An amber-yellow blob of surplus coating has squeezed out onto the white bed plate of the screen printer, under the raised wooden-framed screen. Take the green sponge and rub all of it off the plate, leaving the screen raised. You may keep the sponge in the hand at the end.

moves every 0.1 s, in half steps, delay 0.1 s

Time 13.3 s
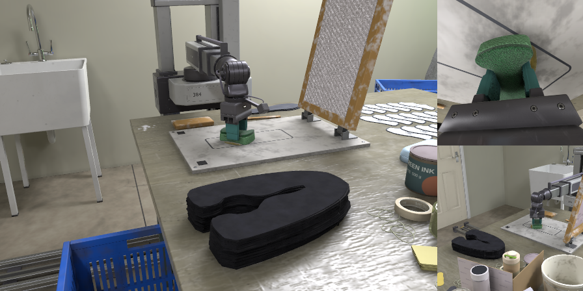C520 R511592515500600500445500416036e506543539

R506502506
R508502510
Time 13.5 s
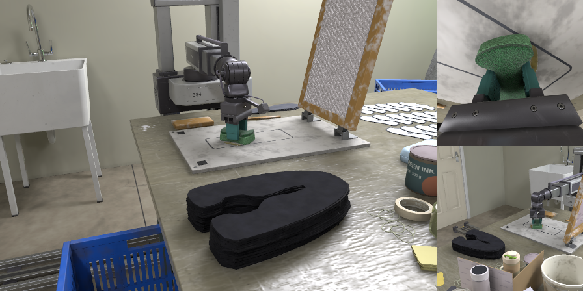C520 R512592516500600499445499416036e506543540

R508500510
R509500512
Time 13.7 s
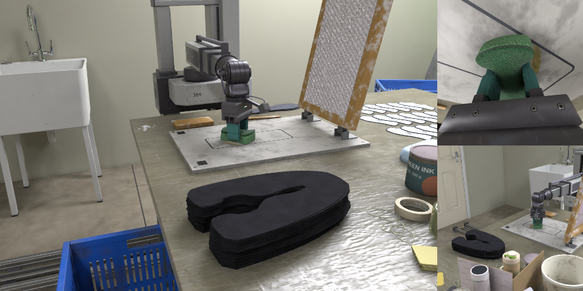C520 R512592517499600499445499416035e507543541

R509500512
R509502512
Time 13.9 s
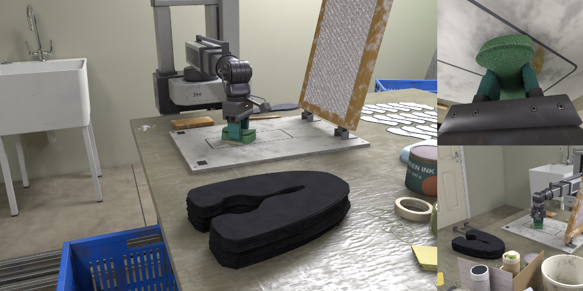C520 R513592518499600499445499416035e507543542

R511502512
R511500514
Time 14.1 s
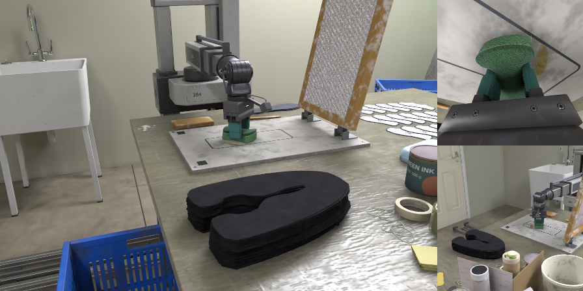C520 R514592519499600499445499416035e508543543

R511500512
R509500512
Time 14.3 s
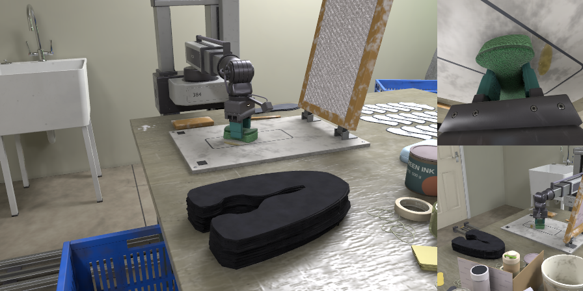C520 R515592520499600499445499416035e509543544

R509502512
R509500512
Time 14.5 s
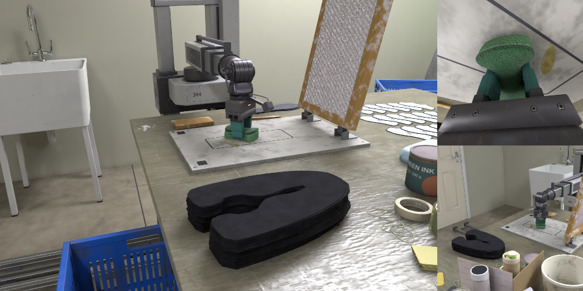C520 R516592521499600499445499416035e509543545

R507500512
R506500510
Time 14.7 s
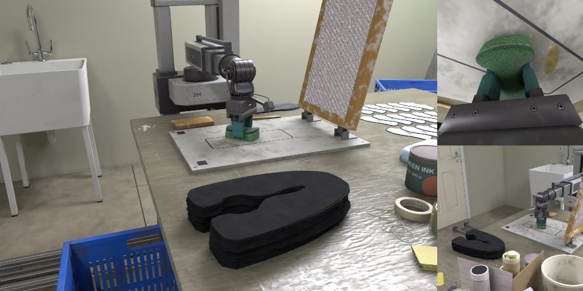C520 R516592522499600499445499416035e510543546

R506502510
R506502510
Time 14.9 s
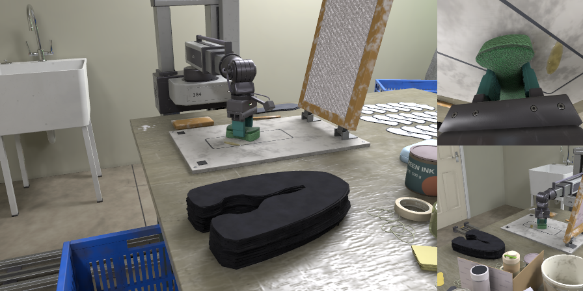C520 R517592522499600499445499416035e510543547

R508500510
R508500510
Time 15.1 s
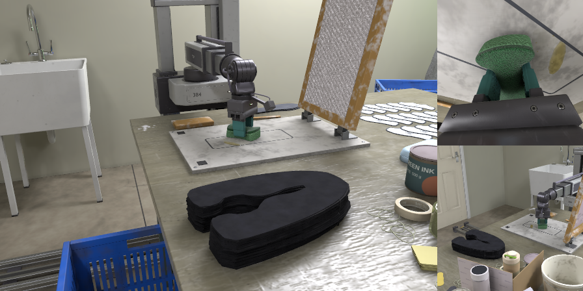C520 R517592523499600499445499416035e510543547

R506500510
R506502510
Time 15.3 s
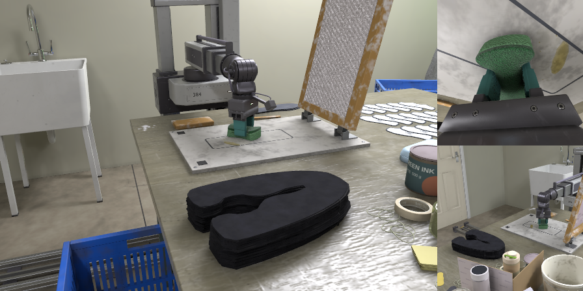C520 R518592524499600499445499416035e511543548

hold
R498500496
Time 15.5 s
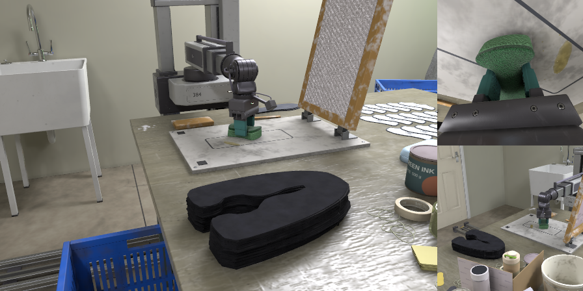C520 R518592524499600499445499416035e511543549

R489500484
R481500471
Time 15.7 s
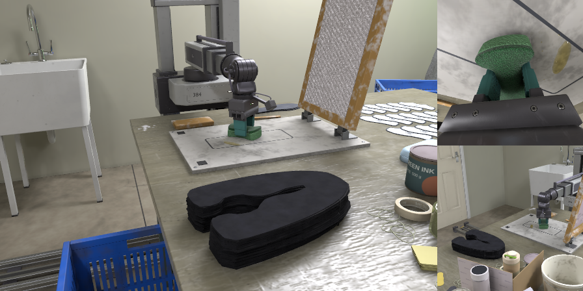C520 R517592523500600499445499416035e510543547

R474502461
R474502459
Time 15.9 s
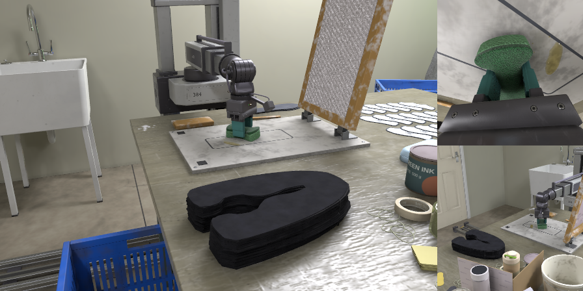C520 R515592520500600500445500416035e508543543

R478500463
R483500471
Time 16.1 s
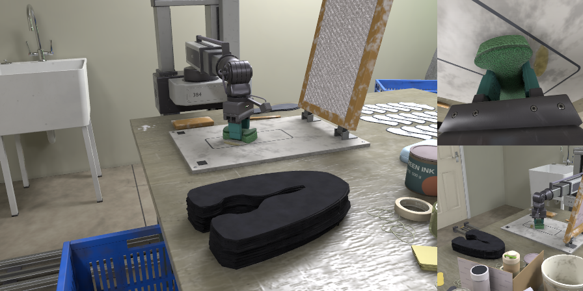C520 R513592516500600500445500416035e507543540

R485500479
R489502484
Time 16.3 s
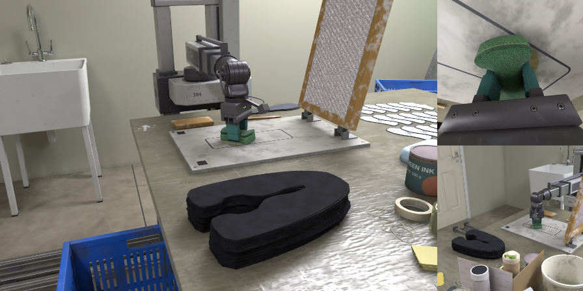C520 R511592514500600500445500416035e505543538

R491502484
R491500486
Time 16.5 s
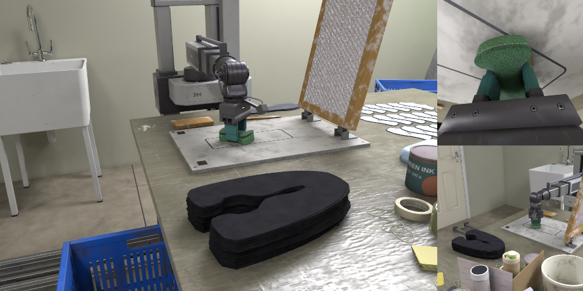C520 R510592513500600500445500416035e505543537

R491500486
R491502486
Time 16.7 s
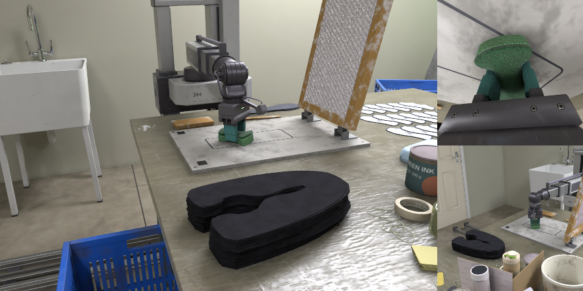C520 R510592512500600500445500416035e504543536

R491502486
R491502486
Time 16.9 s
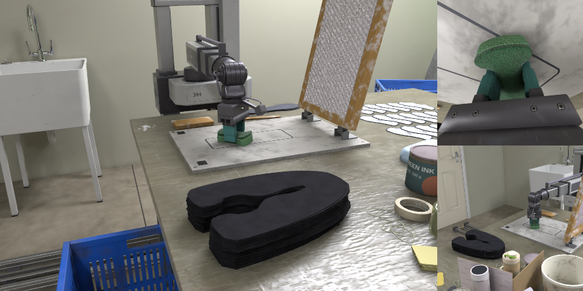C520 R509592511500600500445500416035e504543535

R491500486
R491500486
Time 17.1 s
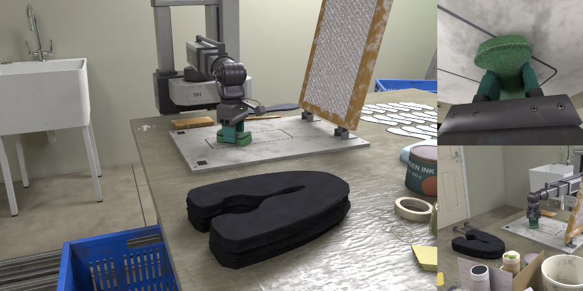C520 R508592510500600500445500416035e503543534

R491500486
R493502488
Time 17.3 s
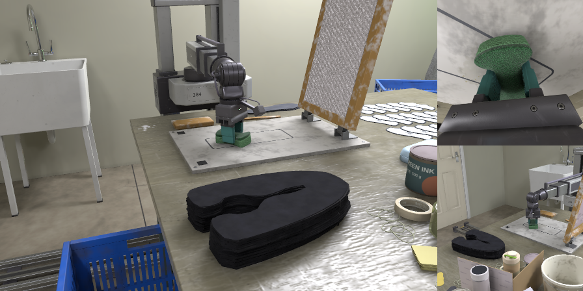C520 R508592509500600500445500416035e503543533

R493502488
R493502488
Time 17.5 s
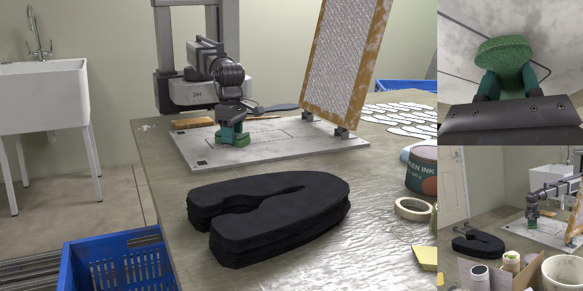C520 R507592508500600500445500416035e502543532

R493502488
R493502488
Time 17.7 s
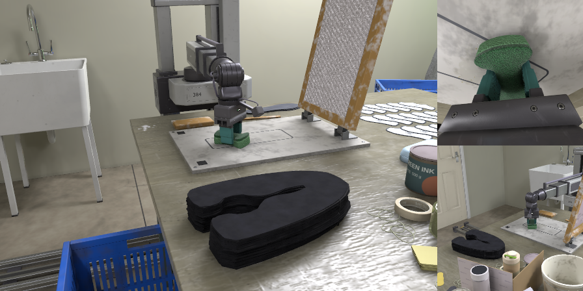C520 R507592507500600500445500416035e502543531

R493502488
R494502490
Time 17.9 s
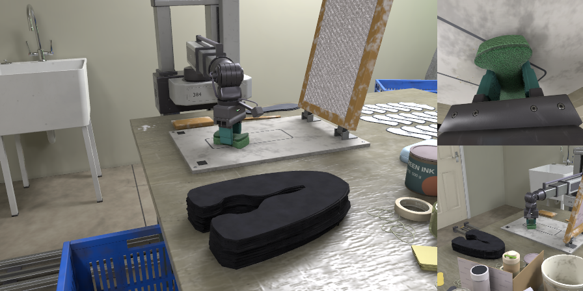C520 R506592507500600500445500416035e502543531

R494502492
hold
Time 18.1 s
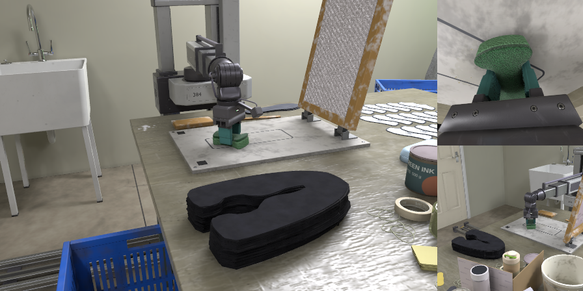C520 R506592506500600500445500416035e501543530

R498502494
hold
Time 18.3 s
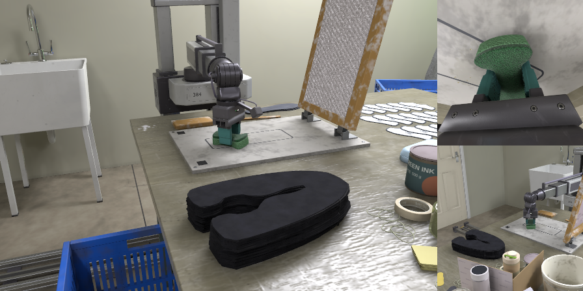C520 R506592506500600500445500416035e501543530

hold
hold
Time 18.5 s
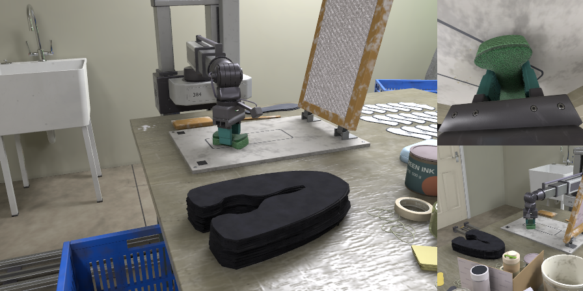C520 R506592506500600500445500416035e501543530

R499502518
R504502544
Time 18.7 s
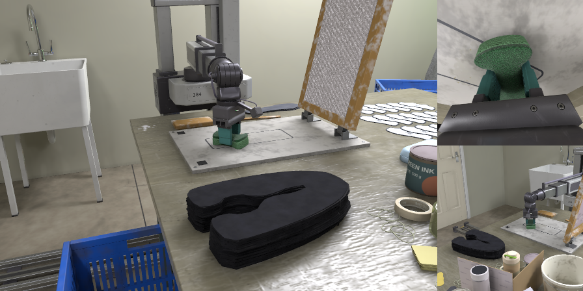C520 R506592507500600500445500416035e501543531

R517500567
R530500581
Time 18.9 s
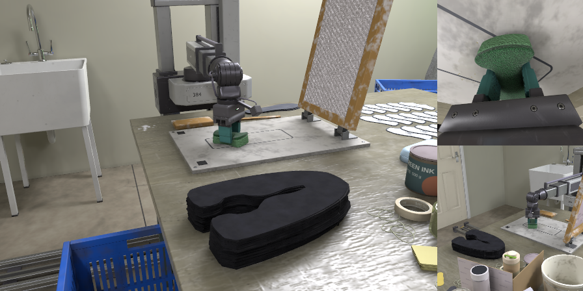C520 R507592514500600499445499416035e502543538

R537500576
R537500562
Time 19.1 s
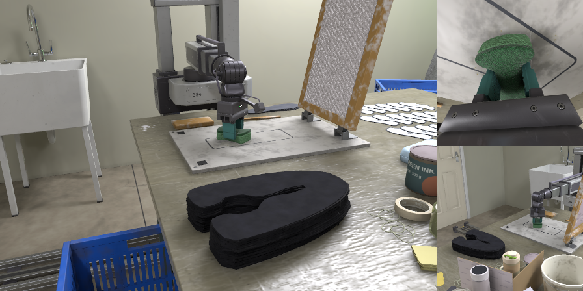C520 R511592522499600499445499416035e505543546

R530500541
R523500525
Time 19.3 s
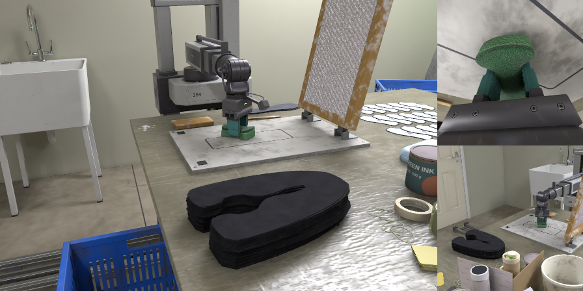C520 R514592526499600499445499416035e508543551

R519500513
R516500509
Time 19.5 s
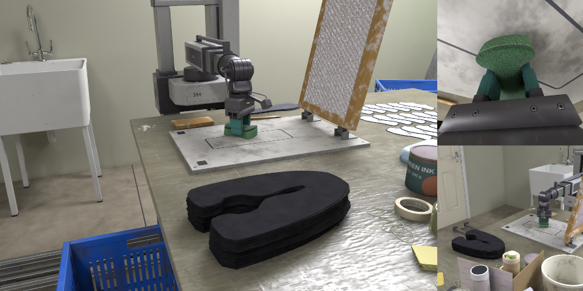C520 R516592528499600499445499416035e509543552

R516500507
R516500507
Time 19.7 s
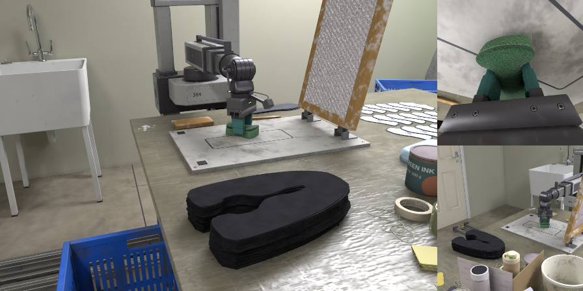C520 R517592528499600499445499416035e510543552

R516500505
R514500503
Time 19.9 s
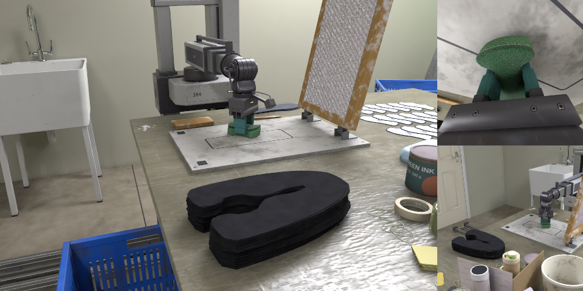C520 R519592529499600499445499416035e511543553

R514500503
R516500503
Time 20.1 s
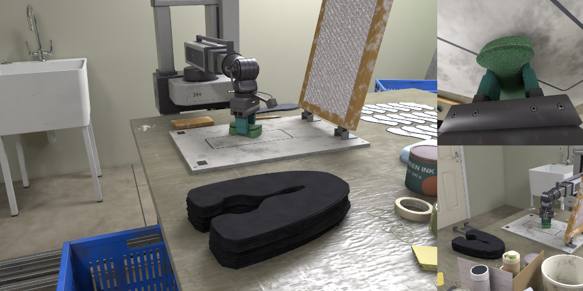C520 R520592529499600499445499416035e512543553

R516500503
R516500503
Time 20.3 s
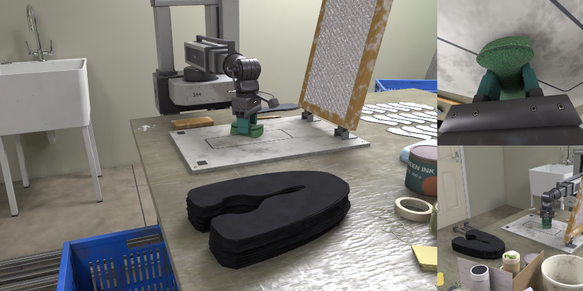C520 R521592529499600499445499416035e513543553

R516500503
R516500503
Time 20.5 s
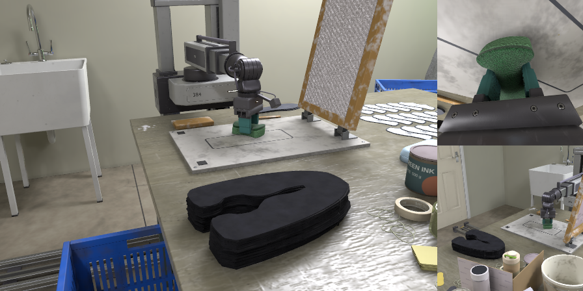C520 R522592530499600499445499416035e515543553

R514500503
R514500503
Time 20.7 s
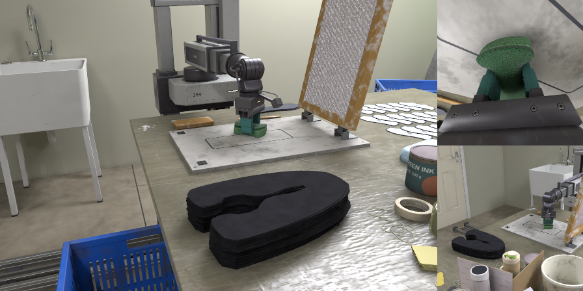C520 R524592530499600499445499416035e515543554

R514500501
R512500497
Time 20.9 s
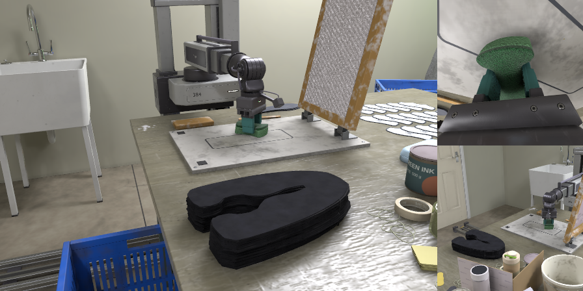C520 R525592530499600499445499416035e516543554

R499500476
R484500451
